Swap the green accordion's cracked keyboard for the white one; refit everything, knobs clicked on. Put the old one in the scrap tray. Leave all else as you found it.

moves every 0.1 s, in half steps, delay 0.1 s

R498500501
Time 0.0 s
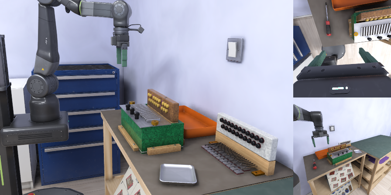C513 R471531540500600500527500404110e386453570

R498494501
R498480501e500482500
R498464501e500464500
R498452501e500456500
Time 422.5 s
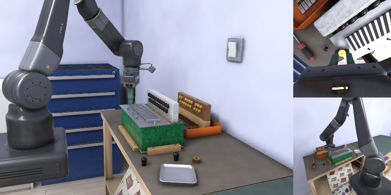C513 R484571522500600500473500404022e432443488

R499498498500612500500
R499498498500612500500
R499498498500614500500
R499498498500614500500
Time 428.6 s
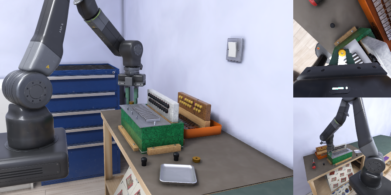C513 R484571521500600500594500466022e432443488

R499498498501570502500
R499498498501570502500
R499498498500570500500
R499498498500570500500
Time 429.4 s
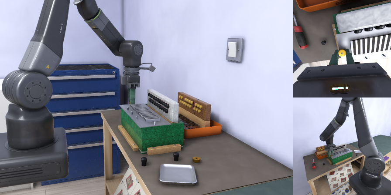C513 R484571522500600500517500401022e432444488

R499498498500498500500
hold
hold
hold
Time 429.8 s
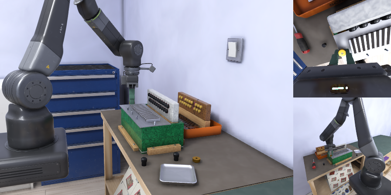C513 R484571522500600500509500400022e432444488

hold
R499498498500498500514
hold
hold
hold
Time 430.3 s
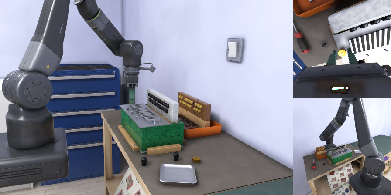C513 R484571521500600500510500400036e432444488

R499500498
hold
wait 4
R500474493500500500503
R502450482500498500500
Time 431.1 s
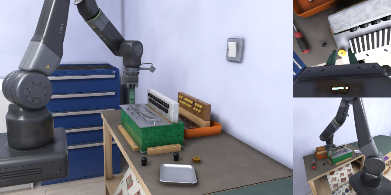C513 R483571521500600500510500400036e432444488

R512448445502488499500
R522462406500476500500
R530476386500470500500
R537482379499470498500
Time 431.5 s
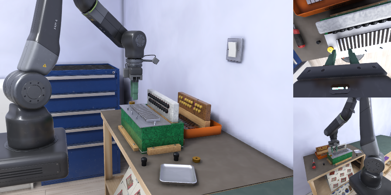C513 R487561507500600501522501402039e428440478

R546488377499470498500
R554492382497468500500
R561496386497466500500
R565498388499466498500
